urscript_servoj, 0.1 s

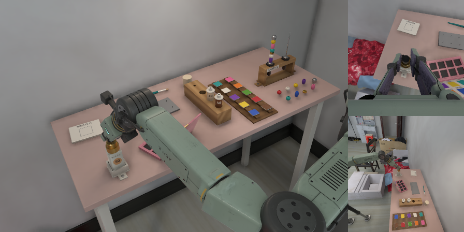R joints -108 93 80 100 88 57 -4, 664 457 149, 67 12 -73, 17 -99 0, 22. Torso joints 580. Base. Camera -5 620 728, 68 -38 -63, -53 -85 -7
servoj([-1.8764, 1.6298, 1.3900, 1.7509, 1.5317, 0.9885, -0.0703])
rq_move(209)
set_torso([0.580])
set_base([0.000, 0.000, 0.0000])

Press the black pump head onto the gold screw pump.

servoj([-1.8752, 1.6317, 1.3887, 1.7486, 1.5287, 0.9916, -0.0694])
rq_move(189)
set_base([0.000, 0.000, 0.0001])
